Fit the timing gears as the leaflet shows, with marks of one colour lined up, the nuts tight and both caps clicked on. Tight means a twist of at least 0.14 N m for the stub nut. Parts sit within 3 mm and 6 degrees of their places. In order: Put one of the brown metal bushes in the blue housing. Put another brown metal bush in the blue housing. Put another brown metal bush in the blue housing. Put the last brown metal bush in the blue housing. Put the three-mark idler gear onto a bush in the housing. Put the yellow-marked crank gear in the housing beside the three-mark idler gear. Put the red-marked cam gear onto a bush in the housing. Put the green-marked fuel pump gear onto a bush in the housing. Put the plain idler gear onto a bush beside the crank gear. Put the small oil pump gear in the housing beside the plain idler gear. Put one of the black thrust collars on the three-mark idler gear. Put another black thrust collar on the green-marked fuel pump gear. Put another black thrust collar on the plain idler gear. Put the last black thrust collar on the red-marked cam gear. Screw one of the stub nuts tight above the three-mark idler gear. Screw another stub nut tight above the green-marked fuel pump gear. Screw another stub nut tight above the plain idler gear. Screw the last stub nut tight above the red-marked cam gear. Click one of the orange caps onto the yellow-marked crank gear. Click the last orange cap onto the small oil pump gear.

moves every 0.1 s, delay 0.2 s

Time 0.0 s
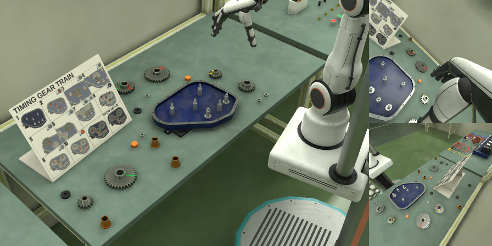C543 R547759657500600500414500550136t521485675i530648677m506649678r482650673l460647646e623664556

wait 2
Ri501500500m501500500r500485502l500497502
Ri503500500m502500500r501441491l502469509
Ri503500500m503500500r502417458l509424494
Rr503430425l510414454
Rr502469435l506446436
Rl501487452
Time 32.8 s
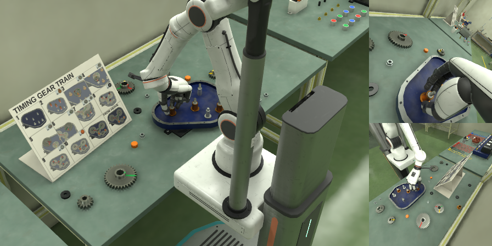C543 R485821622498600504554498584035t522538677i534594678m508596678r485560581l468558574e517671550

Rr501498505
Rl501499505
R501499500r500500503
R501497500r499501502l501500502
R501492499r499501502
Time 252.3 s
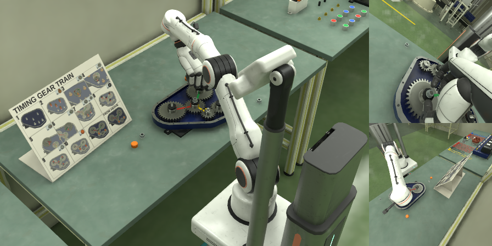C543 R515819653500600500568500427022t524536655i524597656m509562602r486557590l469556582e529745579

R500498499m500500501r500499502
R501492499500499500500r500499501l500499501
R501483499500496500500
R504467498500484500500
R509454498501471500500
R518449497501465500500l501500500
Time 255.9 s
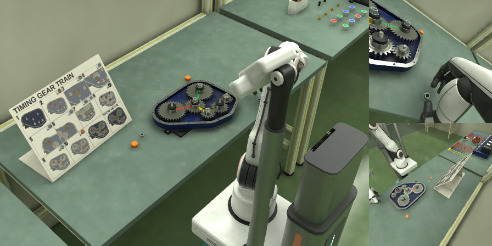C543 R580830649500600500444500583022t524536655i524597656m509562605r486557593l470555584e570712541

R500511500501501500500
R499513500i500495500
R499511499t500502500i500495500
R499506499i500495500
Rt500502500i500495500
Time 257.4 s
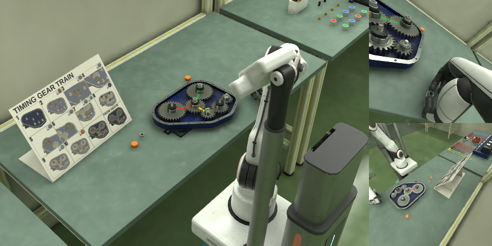C543 R580835649500600501445499583004t524548655i525583657m509562605r486557593l470555584e571713544

R493466496500495500500t501509497i502491496m500500495r500500496l501501496
R482457492500492500500r500500496
R471455487499490500500m500500496r500501496l500501497
R462461482499490500500m500500496r500501496l500501497
R455469479499490500500
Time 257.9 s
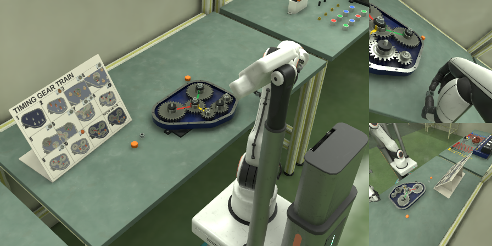C543 R576822647500600501438499579003t525548654i526583656m509562598r486557587l470557578e568710537

R450477477499489500500m500500496r499501496l500501497
R448484476499489501500m500500496l500501497
R449495476499489501500
R452503478499490501500m500502498r500502498l500501498
R466512484499493501500
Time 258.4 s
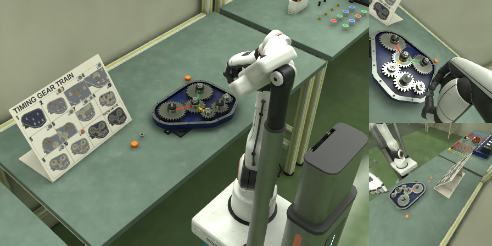C543 R552807636501600501424500565003t525548655i526583656m509562592r486558581l469559574e561707522

R481516491499495502500
R492513496499497502500
R497508499500498501500
R499504499
R500501499500500501500
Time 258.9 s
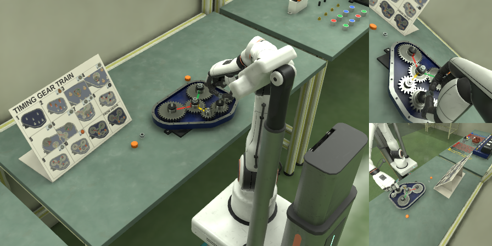C543 R536812629501600500417500555004t525548655i526583656m509564590r486560580l469560572e559707520

hold
hold
R500502499501500501500
R501503499503500502500
R501504499503500502500
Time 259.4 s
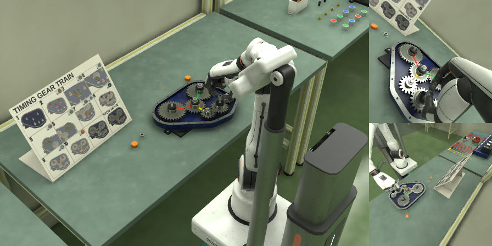C543 R536813629500600501416500554004t525548655i526583656m509564590r486560580l469560572e559707521

R500503499
R499505500
R500506500
R500506499
R500505499
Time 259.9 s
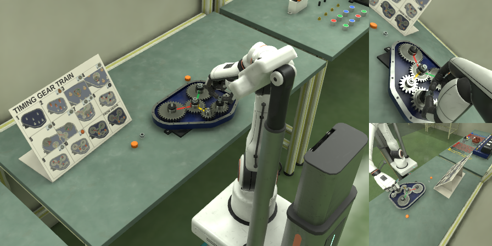C543 R536815629497600504416496554004t525548655i526583656m509564590r486560580l469560572e560707521

R500503499500504500500
R500502499500509500500
R500502499500518500500
R500502498500527500500
R500502498500528500500
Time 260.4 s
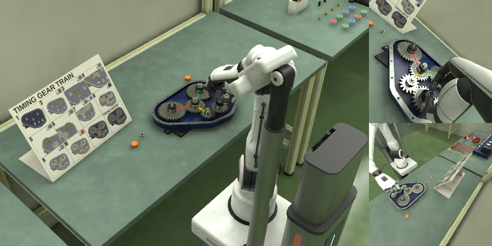C543 R536817629498600504420496560004t524548654i526582656m509564590r486560580l469560572e559706520

R500502498501522499500
R500502498501517499500
R500502498500515499500
R500502498500515499500
R500501498501514500500
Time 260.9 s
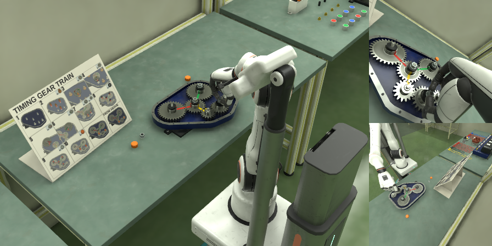C543 R536817629499600504450496587004t524548654i526582655m509564590r486560580l469560572e559706508

R500501499501509500500
hold
hold
hold
R500501499500499500500t501504498i500496498
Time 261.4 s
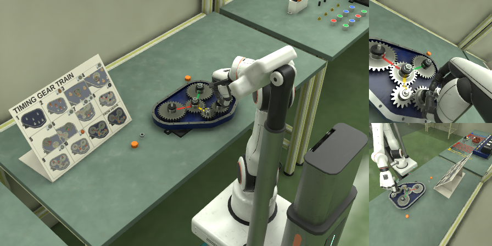C543 R536817629499600505471495596004t524548654i526582656m509564590r486560580l469560572e559707504

R500501499499497500500t499500500i500499500
R500501500498492499500t500499500i500501500
R499501499497487499500t500498500i500502500
R495500496498486500500t500497500i500502500
R492499492498488501500t500497500i500502500
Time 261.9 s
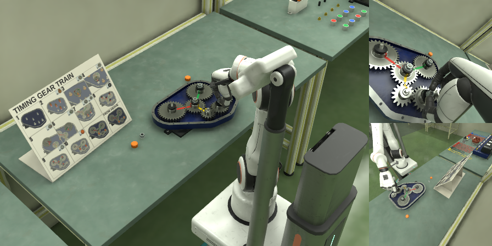C543 R536817629500600503465497594005t524547654i526583656m509564590r486560580l469560572e559706506

R497498489i500502500
R506499489i500502500m500499502r500499502l500499502
R517500497i499502500m500499507r500497504
R524501508m500499507l500499502
R513501521500500499500i499493497r500499503l501499502
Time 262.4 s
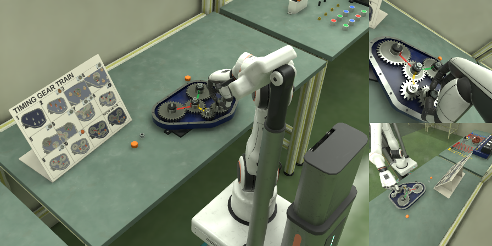C543 R535817625500600501450499587012t524544654i526591657m509564590r486560580l469559572e559706505

R490501525499500500500i501490497r500500502l501500502
R473500512i501496499m500499502r500500503l501500502
R472500494t501501500i500500501m500500503l500500504
R490500480t506508499m500500503r500500503l500499502
R513500476t506511498m500500503r500500503l500500502
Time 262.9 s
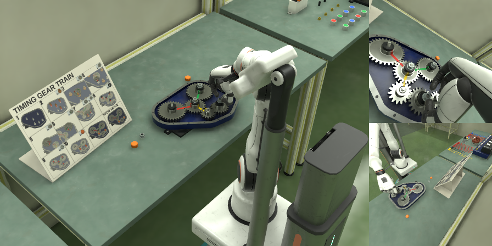C543 R536818632500600499449501586014t521540655i525587656m509563597r486557585l469558576e559706514

R528499488t502503499i500501500m500500503r500500503l500500502
R527500506t500499500m500500503r500500503
R511501521i500494497m500500503r500500503l500500502
R488501524t499499500i500491497
R472500512r500500502l501499502
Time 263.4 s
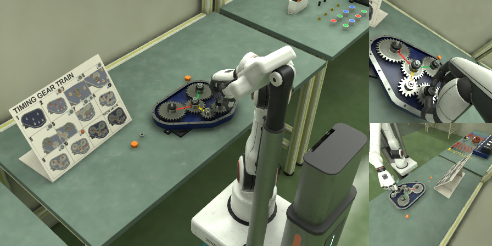C543 R537817625499600501449499586012t525546654i525596659m509562602r486557589l469558580e559706507

R472500495i500500501
R490499480t505509498
R514499477t504511497i500501500l501499501
R528499488t501503500m500500501r500500501
R527500505t500500501l500499502
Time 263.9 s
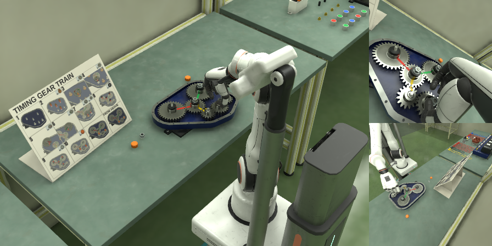C543 R531818629500600500449500586014t523540656i525588657m509562604r486557593l469557582e559706510

R512502521t499498501i500492498
R488502524i500490497l500500501
R473500512i500497499
R472499495i500501500
R490500480t505508498i500501500
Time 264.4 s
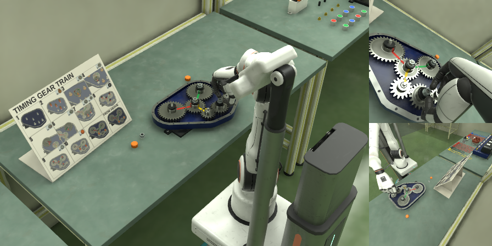C543 R539818630500600500450500586010t525545655i525589657m509562605r486557594l469555584e559706514

R513500476t505511497
R528499488t502503499
R528499505t500501500
R512502521t499499500
R488502524i500490497
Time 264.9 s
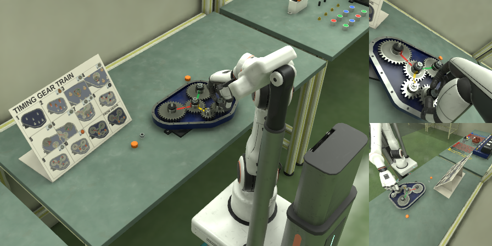C543 R535818624499600500450499586010t525545654i525592657m509562605r486557594l470556584e559706506

R472500512i500496499
R473499495i500499500
R490499481t505509498i500501500
R513499477t504511498
R528500487t501503499i500501500
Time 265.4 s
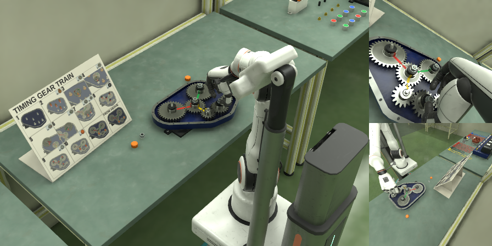C543 R532818630500600499449500586017t522536656i525588656m509562605r486557594l470556584e559706513

R528500505t500499500
R512502520
R488503524i500491498
R472500512i500497499
R470499497t500502500i500499500
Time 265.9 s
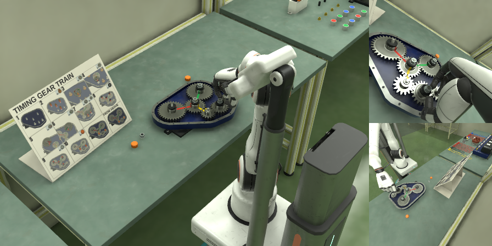C543 R540818629499600500450499586010t525545654i525591657m509562605r486557594l470556584e559706510

R478499493t504509498
Rt504512497
Ri500501500
R500500500t500500501
R502500498t499498501
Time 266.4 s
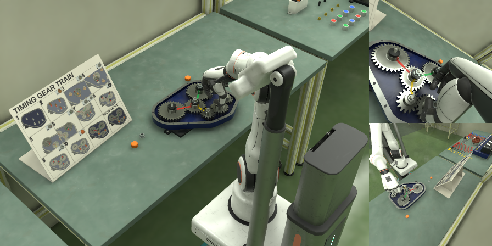C543 R529818630500600500450500586009t525545654i525589656m509562605r486557594l470556584e559706512

R512500487
R523499478
R529499487
R527500505
R510502520i500493498
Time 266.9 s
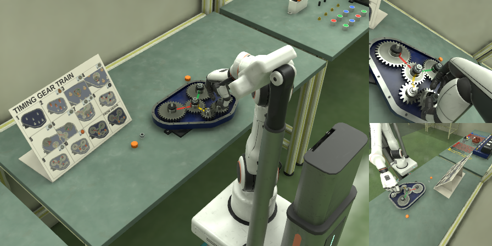C543 R534818626500600500450499587010t524545655i525589656m509562605r486557594l470556584e559706507

R487502524i501491498
R472500512
R472499494i500499500
R489499479t505508498i499501500
R512500476t505511497
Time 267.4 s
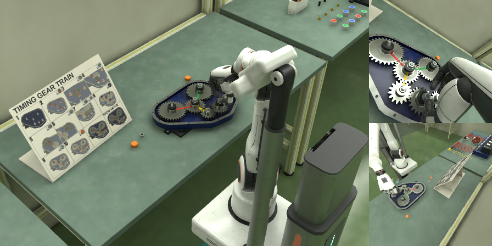C543 R535818632500600499450501586016t520537656i525588656m509562605r486557594l470556584e559706514

R527500488t502503499i500501500
R528500505t500499500
R517502516i500494498
R499502516i501491497
R488500507
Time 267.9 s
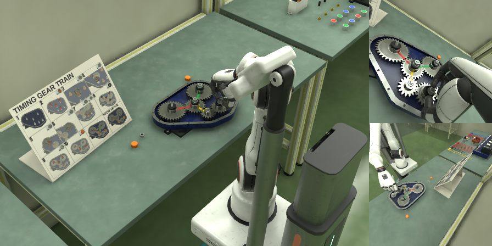C543 R539817626500600501449499586012t525545654i524596658m509562605r486557594l470556584e559706507

R487499496i500499500
R493499494
Ri500501501
hold
hold
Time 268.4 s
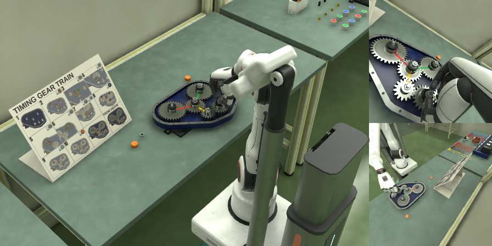C543 R536818629500600500450500586010t525544654i525588656m509562605r486557594l470556584e559706511

R494499496
R491499491
R497500488
R506500489
R517500498
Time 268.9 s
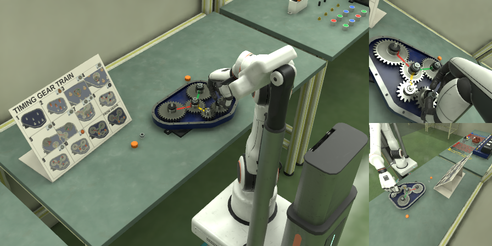C543 R534818627500600500450500587010t524544654i525589657m509562605r486557594l470556584e559706509

R525500508
R516501515i500492497
R498501515i500490496
R488500507
R488500497i500499500
